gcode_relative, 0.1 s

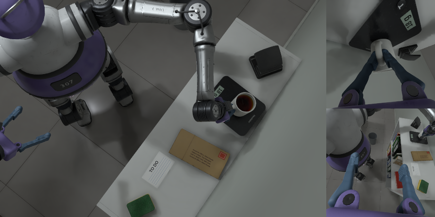R 355 -91 359, -34 71 -62, 93 36 -9, 100. L 552 527 100, 6 59 -81, -99 11 0, 5. Camera 640 200 1232, -18 8 -98, 44 90 0

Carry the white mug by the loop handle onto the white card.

T2 G91 G1 X-0.1 Y0.0 Z4.3 A0.0 B0.0 C0.0 S0.0
